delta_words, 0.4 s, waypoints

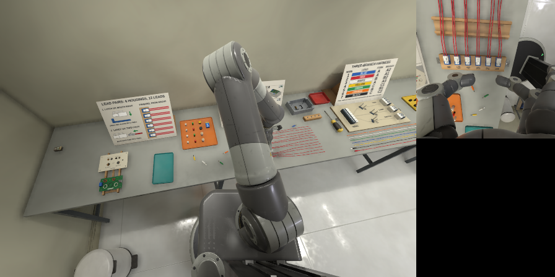R 278 841 477, 1 100 -1, 19 -1 -98, 40, tips 0 -33 158, 30 125 157, 0 30 160, -30 122 160. Base. Camera 987, 0 85 53, 100 0 0

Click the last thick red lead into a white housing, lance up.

R left 18 up 18 away 11 tipaway 1 open 1t500500500i500500500m500500500r500504496
